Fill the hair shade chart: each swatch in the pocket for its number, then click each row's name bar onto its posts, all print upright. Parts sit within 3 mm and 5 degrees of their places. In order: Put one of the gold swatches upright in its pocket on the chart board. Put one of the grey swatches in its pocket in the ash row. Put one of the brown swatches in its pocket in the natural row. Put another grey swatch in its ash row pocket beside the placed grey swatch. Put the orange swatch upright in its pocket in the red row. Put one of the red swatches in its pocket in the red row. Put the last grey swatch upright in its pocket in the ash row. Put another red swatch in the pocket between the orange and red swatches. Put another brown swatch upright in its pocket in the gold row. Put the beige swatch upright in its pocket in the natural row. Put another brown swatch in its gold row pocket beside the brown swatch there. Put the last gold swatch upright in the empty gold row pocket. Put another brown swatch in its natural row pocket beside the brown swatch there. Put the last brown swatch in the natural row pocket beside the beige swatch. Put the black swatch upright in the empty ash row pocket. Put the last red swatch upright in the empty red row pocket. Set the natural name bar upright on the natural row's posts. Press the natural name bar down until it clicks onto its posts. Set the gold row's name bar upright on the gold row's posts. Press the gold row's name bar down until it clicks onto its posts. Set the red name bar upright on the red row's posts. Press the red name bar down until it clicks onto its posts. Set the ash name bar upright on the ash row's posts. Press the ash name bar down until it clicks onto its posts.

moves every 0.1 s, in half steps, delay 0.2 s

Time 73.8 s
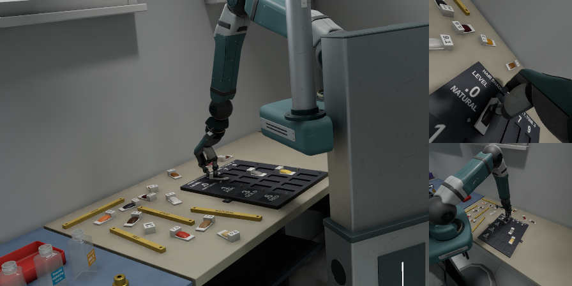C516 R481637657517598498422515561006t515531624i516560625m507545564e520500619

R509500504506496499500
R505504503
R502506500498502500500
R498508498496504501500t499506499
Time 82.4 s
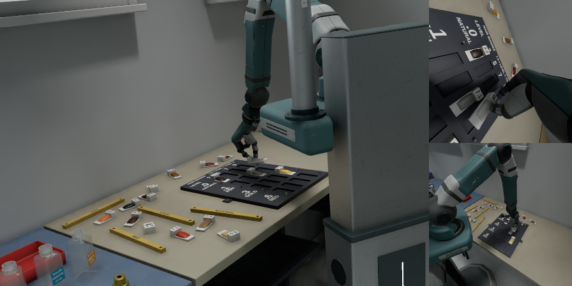C516 R519632672534593517417521552006t515531624i516560626m506544565e540492628

R507508504500502500500t500505499i500495499m500500501
R502502500m500500502
hold
Rt501505499m500500502
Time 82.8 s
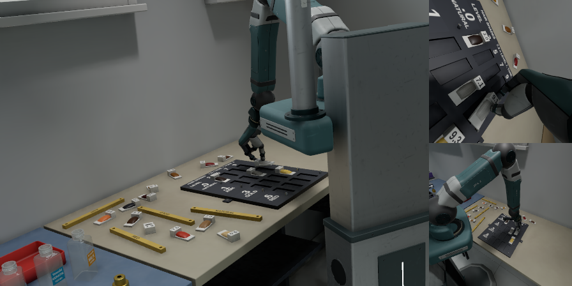C516 R523635674535592515419522554006t515531624i516560626m506544565e541495630

hold
R500500500502500500500
R502506498507502504500
R505514497511504506500
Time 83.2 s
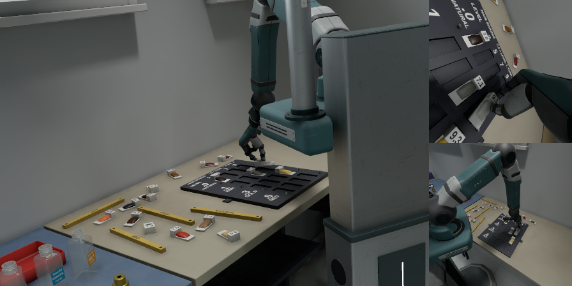C516 R523635674535592516418521554006t515531625i515560626m506544567e541495630

R502516498507504506500
R500514500
hold
R498502500
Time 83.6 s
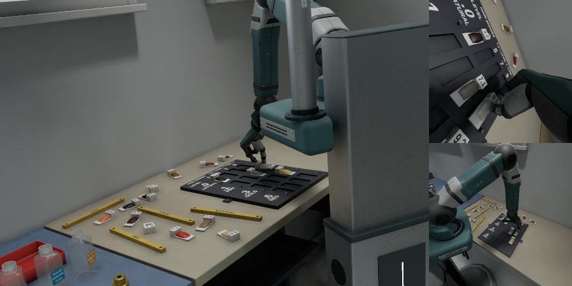C516 R523638674532593520419516557006t515531625i515560626m506544568e540498632

R496502501
R495502503503500503500
R498502498511500506500
R501502494516502510500
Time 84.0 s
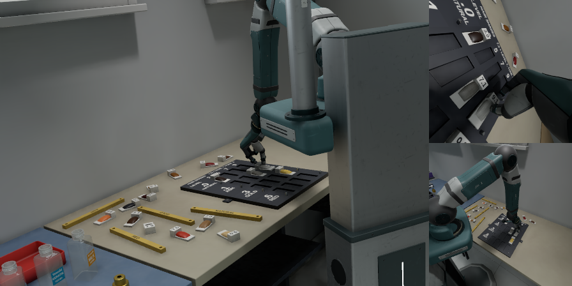C516 R522638674531593520419515557006t515530625i515560626m506544568e540498632

R500500492509504508500
R496498489499506506500t501507498
R497502493
R501506496t502506499
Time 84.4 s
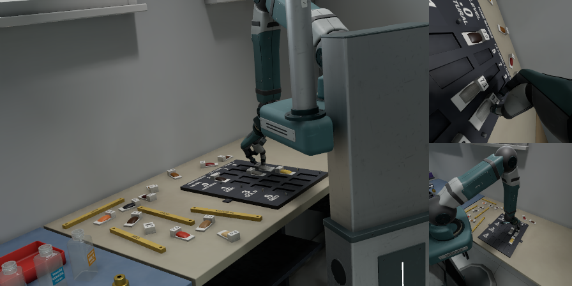C516 R522638673526593525420506560006t514530625i515560626m506544568e539499632

R504508501504498499500i501495498
R505508503507494497500t503506499i501494498
R503506503t502507499i501493498m500500499
Ri501494498
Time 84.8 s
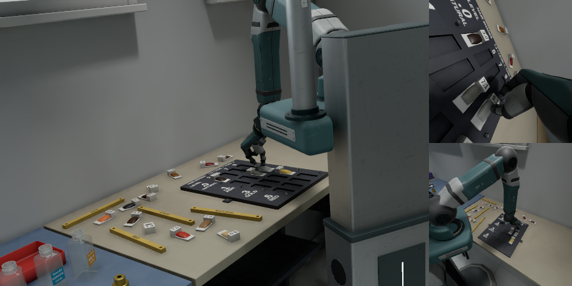C516 R522639673526593527420505559006t514531625i515560626m506544568e539500633

Rt501505499i500495499
hold
Rt501504499i501497499m500500501
Rt500501500i500499500m500500501
Rt500499500i500501500m500501500
Rt500497500i499503500m500500499
Rt500495500i499505500
Ri500506499m500500502
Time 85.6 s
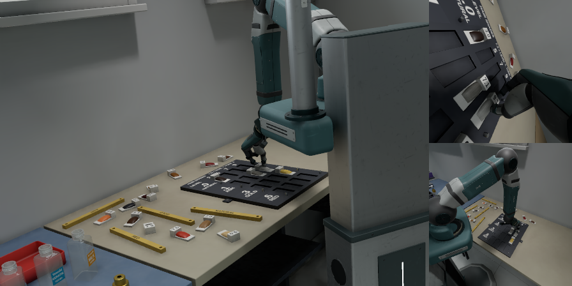C516 R523640673527592529419505558008t514529625i515562626m506545567e539501633

Ri500504499
Rt501500499m500500502
R500496500t501501499m500500502
R500486500m500500502
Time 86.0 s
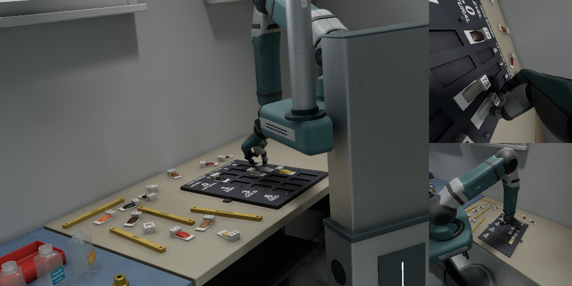C516 R523640673527592529419505558014t515526625i515567625m507544569e539501633

R498476498t500496500i500504500m500500502
R484474490502496500500m500500502
R467478481504490501500m500500502
R444482467504484501500t500499500m500500502
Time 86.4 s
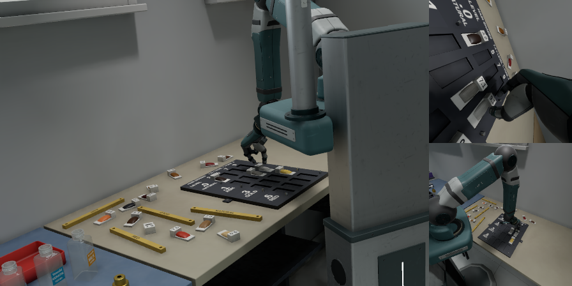C516 R520635672526592530418505556019t515523624i515570625m507544572e539497631

R421486456505478503500
R407490447505476505500m500500501
R396492443505474505500m500499501
R392494442507472506500
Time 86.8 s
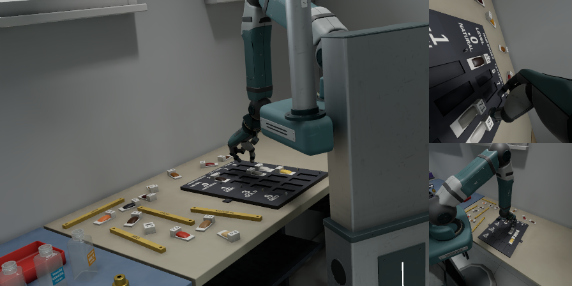C516 R505632664519591536410501544019t515523624i515571625m507544573e530495624

R390496439507472506500
R388498439505472507500
R388500439505474507500
R391500438503476507500
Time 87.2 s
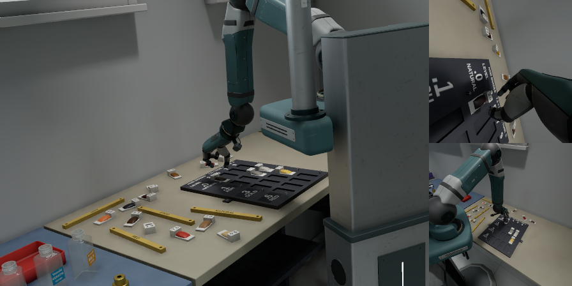C516 R481631652507590543403496524019t515523624i515571625m507543574e518496615

R391500436503476507500
R392502434503476507500
R394502434503478507500
R394502432503478507500
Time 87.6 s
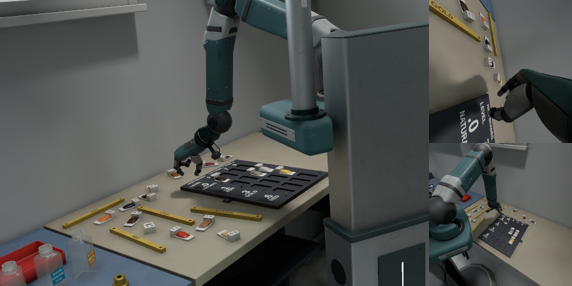C516 R457631639495589546401491506019t515523624i515571625m507543574e508500605

R396504431503478507500
R397504429503480507500
R400506425501480506500
R402506422501482506500
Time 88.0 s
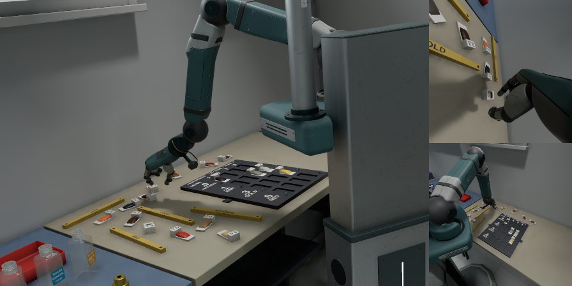C516 R434632625484587546401487490019t515523624i515571625m507543574e500505595

R406506422501482506500
R417508429501484506500
R430510436501486506500
R449510452499490504500
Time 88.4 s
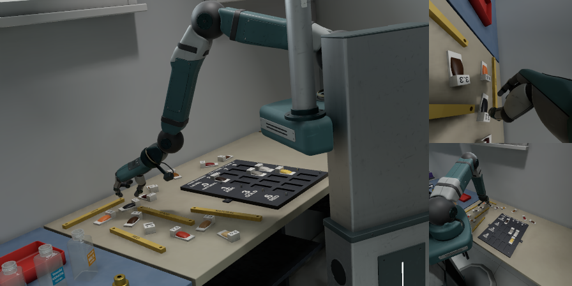C516 R412634607473586544405483475019t515523624i515571625m507543574e493513585

R466508466500494502500
R482508480500496502500
hold
R498502498
